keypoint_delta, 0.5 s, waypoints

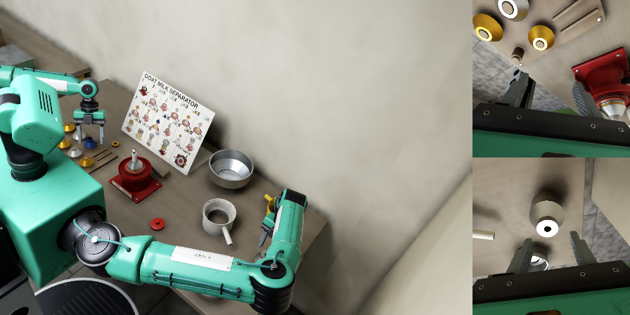R 274 1062 715, -16 96 -22, 80 0 -60, 58. L -427 1039 1135, 6 91 -42, 99 0 13, 71. Base. Camera 1171, 10 67 73, 99 -15 0

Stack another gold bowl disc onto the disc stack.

R500500500 L361577480499500499499499500 B500500500
